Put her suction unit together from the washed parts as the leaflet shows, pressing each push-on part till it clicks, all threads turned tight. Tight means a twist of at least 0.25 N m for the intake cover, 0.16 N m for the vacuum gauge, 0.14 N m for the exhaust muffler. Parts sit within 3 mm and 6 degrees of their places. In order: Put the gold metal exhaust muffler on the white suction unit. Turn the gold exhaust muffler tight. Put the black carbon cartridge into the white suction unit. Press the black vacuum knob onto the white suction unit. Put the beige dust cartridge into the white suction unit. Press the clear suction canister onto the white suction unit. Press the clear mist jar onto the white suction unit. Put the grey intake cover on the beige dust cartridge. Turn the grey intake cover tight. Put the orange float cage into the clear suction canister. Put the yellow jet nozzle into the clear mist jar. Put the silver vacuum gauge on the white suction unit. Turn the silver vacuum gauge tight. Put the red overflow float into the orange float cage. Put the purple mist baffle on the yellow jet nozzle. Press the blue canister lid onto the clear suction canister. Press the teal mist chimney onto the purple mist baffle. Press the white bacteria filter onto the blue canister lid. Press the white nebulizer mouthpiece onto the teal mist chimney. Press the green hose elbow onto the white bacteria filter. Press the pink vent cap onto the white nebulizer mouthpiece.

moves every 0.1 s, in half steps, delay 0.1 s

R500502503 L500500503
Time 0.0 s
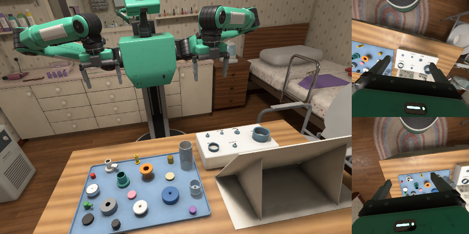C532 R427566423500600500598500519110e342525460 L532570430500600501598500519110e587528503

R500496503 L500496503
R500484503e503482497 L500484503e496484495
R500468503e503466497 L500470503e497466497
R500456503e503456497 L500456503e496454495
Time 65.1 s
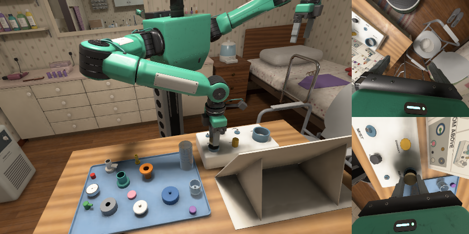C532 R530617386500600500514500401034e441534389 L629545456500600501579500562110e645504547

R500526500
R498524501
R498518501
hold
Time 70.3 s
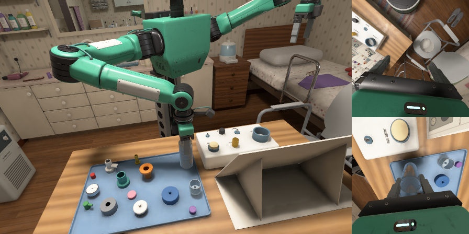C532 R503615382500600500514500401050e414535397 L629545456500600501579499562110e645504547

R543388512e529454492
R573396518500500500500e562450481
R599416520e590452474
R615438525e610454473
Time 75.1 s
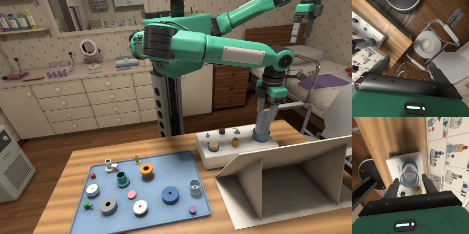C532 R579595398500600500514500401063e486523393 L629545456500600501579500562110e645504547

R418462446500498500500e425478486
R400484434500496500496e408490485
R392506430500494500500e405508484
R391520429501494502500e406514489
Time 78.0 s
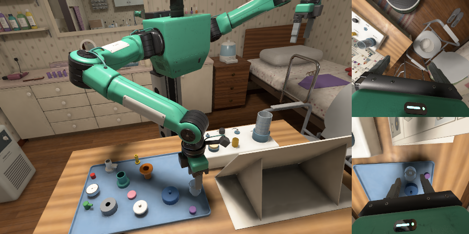C532 R509626350500600500527500404053e430540390 L629545456500600501579499562110e645504547

R501524504
R503532503
R503536503
R501534504
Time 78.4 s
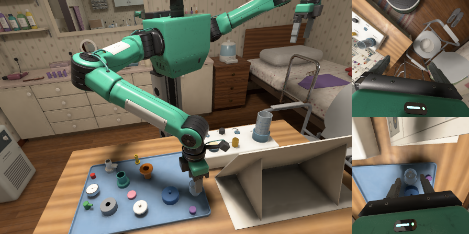C532 R509632350500600501527501404053e432543390 L629545456500600501579499562110e645504547

R500526503
R498516501
R498508501
hold
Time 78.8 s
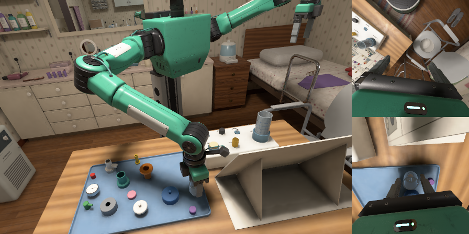C532 R509636350500600500527500404053e433545390 L628545456500600501579499562110e645504547

R500500503
R500500503498500501474
hold
hold
hold
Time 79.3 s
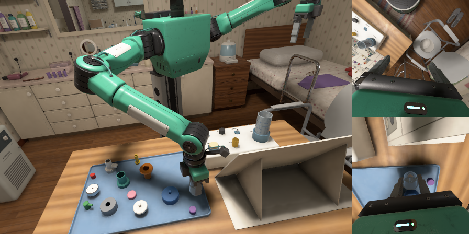C532 R509636350500600500527500404038e433544390 L629545456500600501579499562110e645504547

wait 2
R500492503
R501480504e502486499
R509452511e498474501
R519428523e498468501
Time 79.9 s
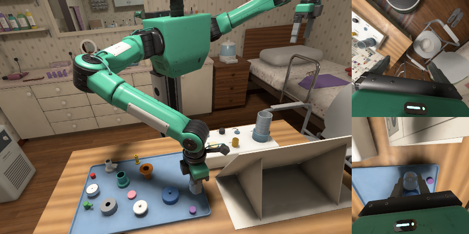C532 R510631351500600500527500404038e432541390 L628544456500600501579499562110e645503547

R539416548e506462501
R561414572
R576422588
R581436594
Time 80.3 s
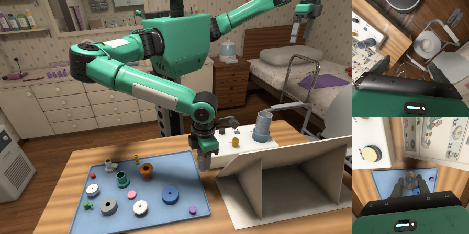C532 R521613365500600499527499404038e435534390 L628545456500600501579499562110e645504547

R586448600e561468492
R589458603502500499500e573472492
R589466603e580474494
R590474605e590478497
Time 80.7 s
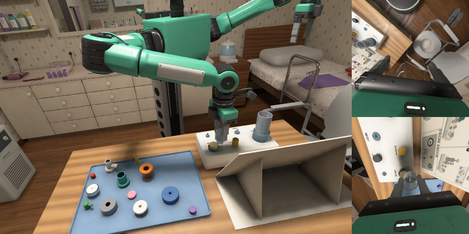C532 R540604386500600500527500404038e449528388 L629545456500600501579499562110e645504547

R590486605e595484500
R584500597e596492505
R567518580e582502506
R547532558
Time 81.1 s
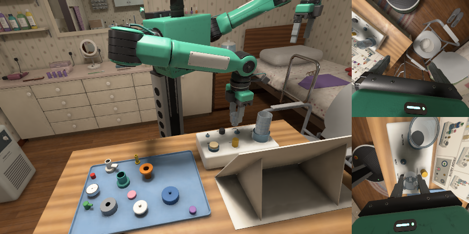C532 R557603406499600500527500404038e469526389 L629545456500600501579500562110e645504547

R522534531
R506528511
R497514500
hold
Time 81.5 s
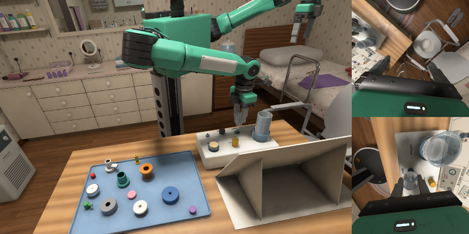C532 R560609410500600500527500404038e473529389 L629545456500600501579500562110e645504547

hold
R498502501
hold
hold
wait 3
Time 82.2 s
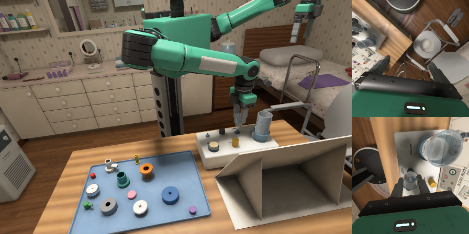C532 R560609410500600500527500404038e473529389 L629545456500600501579500562110e645504547

R496502501
hold
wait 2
R498506501
R498514501
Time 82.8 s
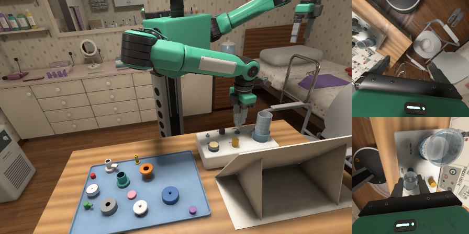C532 R560609410500600500527500404038e473529389 L629545456500600501579500562110e645504547

R496522501
R496526501
R497526503
R498526501
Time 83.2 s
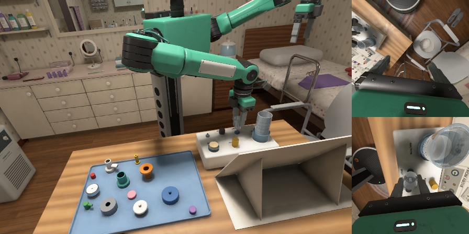C532 R560614410500600500527500404038e473532389 L629545456500600501579500562110e645504547

R498526501
R497528503
R497522503
R496524501
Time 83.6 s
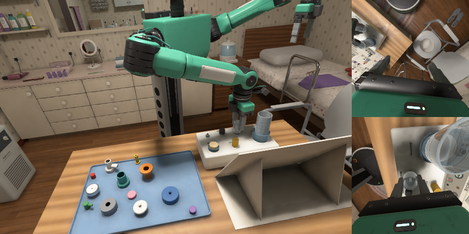C532 R560618410500600500527500404038e474533389 L629545456500600501579500562110e645504547

R497524500
R496524501
hold
hold
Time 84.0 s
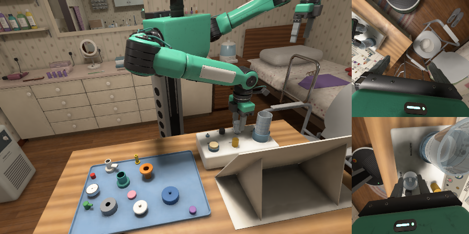C532 R560618410500600499527499404038e474534389 L629545456500600501579500562110e645504547

R496514501
R496506501
R496500501
R496496501
hold
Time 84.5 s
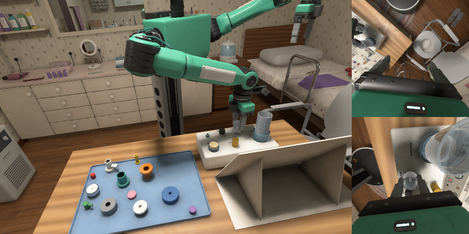C532 R560618410500600500527500404038e474534389 L629545456500600501579500562110e645504547

hold
hold
hold
R497500503500500500500
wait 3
R498500501
hold
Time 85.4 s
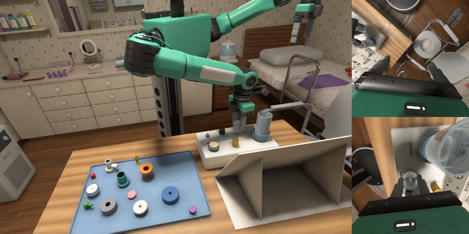C532 R560618410500600499527499404038e474534389 L629545456500600501579500562110e645504547

hold
hold
R498500501500500500513
hold
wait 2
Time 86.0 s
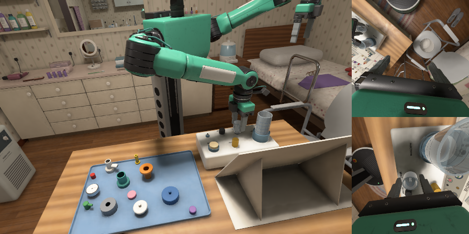C532 R560618410500600499527500404051e474534389 L629545456500600501579500562110e645504547

R498500501
R496492501
R493482501
R490468498
R481460492
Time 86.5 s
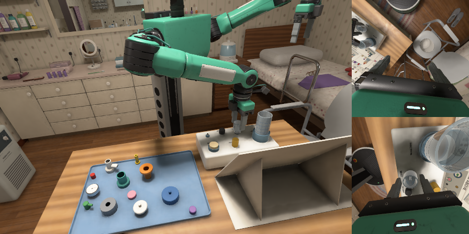C532 R560615410500600499527499404051e473532389 L629545456500600501579500562110e645504547

R453464476500498500500
R423476459
R399490445500498500500e395494497
R388500438500496500506e384498503
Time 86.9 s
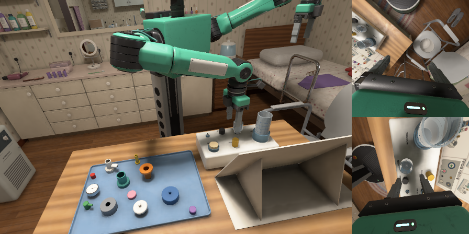C532 R548608403500600499528499404051e456529388 L629545456500600501579500562110e645504547

R384506437e382504510
R384510437501498502505
R384512437501496502500
R384514437500496500504
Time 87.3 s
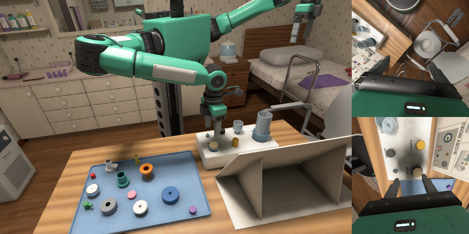C532 R524609389500600500530500405062e430532391 L629545456500600501579500562110e645504547

R386516438498496501500e403516532
R384518439e411516536
R386520438498496501500e416514539
R386522438
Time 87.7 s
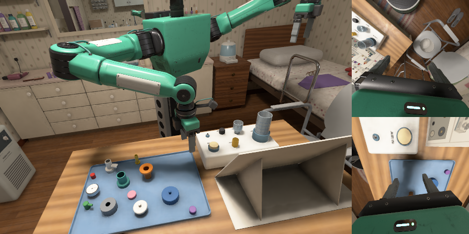C532 R499613375500600500533500406066e409536399 L628545456500600501579500562110e645504547

R386522438501496502500
R387524440501496502500
R388524438498496501500
R390526440498496501500
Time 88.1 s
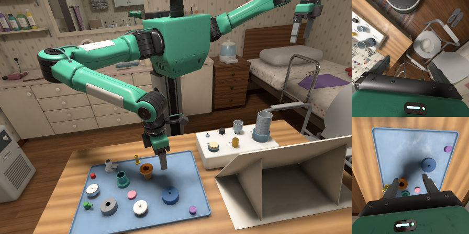C532 R475617361501600501536500407066e395541408 L628545456500600501579499562110e645504547

R388528441
R388528441498498501500
R394530442498496501500
R404530449
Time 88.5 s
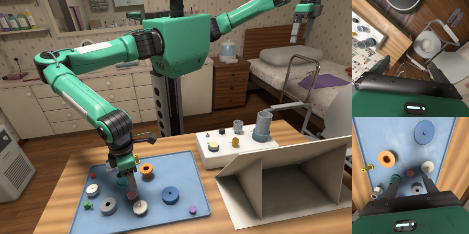C532 R451624348500600500538500408066e389544413 L628545456500600501579499562110e645504547

R425530461e498500501
R446528472e505498496
R473524486e508498491
R492518496e507500492
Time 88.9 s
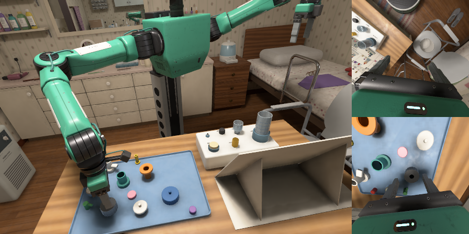C532 R436630339500600500539500408066e389544413 L628545456500600501579499562110e645503547

Re503500497
hold
hold
hold
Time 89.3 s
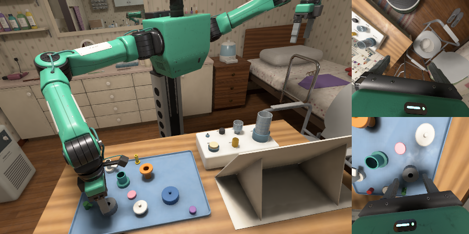C532 R436631339500600500539500408066e389544413 L628545456500600501579499562110e645504547

R500500503
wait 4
R503498503
hold
hold
R500502503
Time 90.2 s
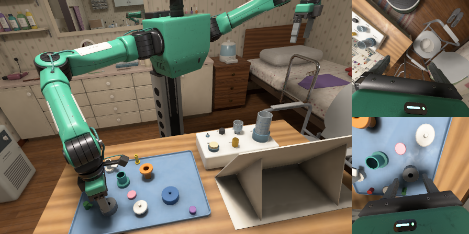C532 R436631339500600500539500408066e389544413 L628545456500600501579499562110e645504547

R501510502
R503518503
R504532502500498500500
R501542502
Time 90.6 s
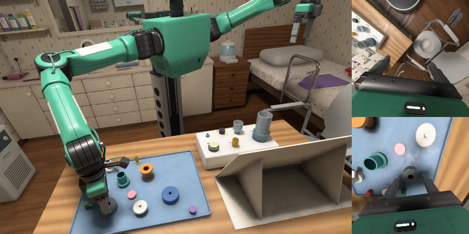C532 R437635339500600500539500408066e391544412 L628545456500600501579499562110e645504547

R501536502
R500524503
hold
R500504503
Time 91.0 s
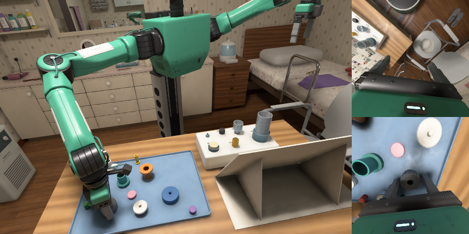C532 R437641339500600500540500408066e392545410 L628545456500600501579499562110e645504547

hold
R501500502500500500479
hold
hold
hold
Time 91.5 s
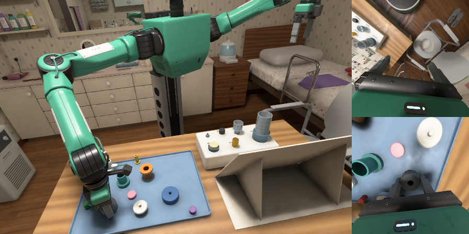C532 R437641339500600500540500408052e393545410 L628545456500600501579499562110e645504547

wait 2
R500492503500500500504
R503484503
R516466510500490500500
R534450519500478500500
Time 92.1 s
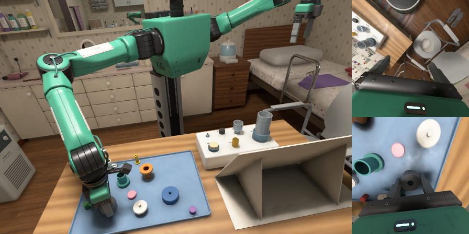C532 R438637339500600500542500409052e391545411 L628545456500600501579499562110e645504547

R562442532500462500500
R587446548500448500500e506484495 Le498500494
R602452554500438500500
R604458552500436500500
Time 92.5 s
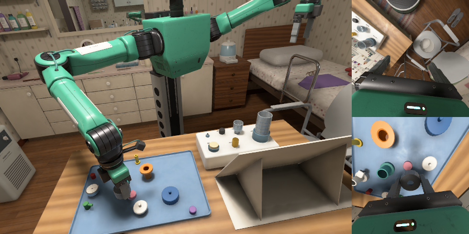C532 R455626348500600499571500430052e392542411 L628545456500600501579499562110e645504547

R598466552502434499500
R597470550502432499500
R594474550502432499500e542484469
R593476548500432500500e546480468
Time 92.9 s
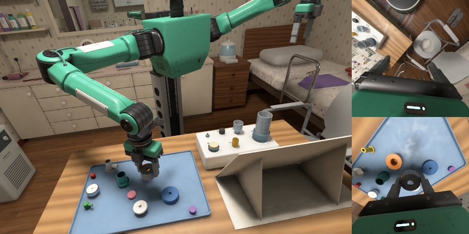C532 R476619359500600500596500473052e398540406 L628544456500600501579499562110e645503547

R593478548500432500500e552482466
R594480550500432500500e559480465
R596482551502434499500
R598480552502434499500
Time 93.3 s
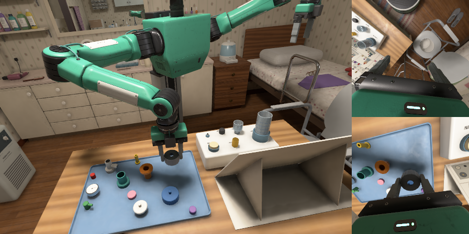C532 R496615369500600500597500523052e410536399 L629545456500600501579499562110e645504547

R602482554500434500500
R606486555500434500500e588480465
R606488555502440499500e593480469
R598494552502448499500e592486474
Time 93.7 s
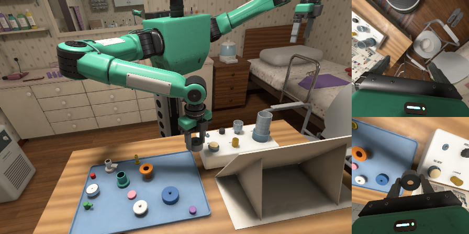C532 R518611380500600500575500566052e428532392 L629545456500600501579499562110e645504547

R578504542499462498500e580494481
R554512528499476498500
R527516517500488500500
R507516505500496500500
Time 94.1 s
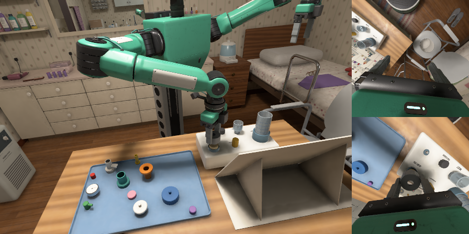C532 R531613387499600500560500580052e441532389 L629545456500600501579500562110e645504547

R498510501
hold
hold
hold
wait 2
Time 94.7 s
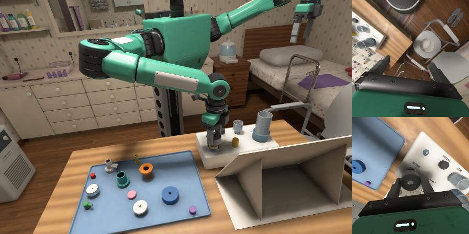C532 R531614387500600500560500580052e441533389 L629545456500600501579500562110e645504547

hold
R497502500
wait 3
R498506501
R498514501
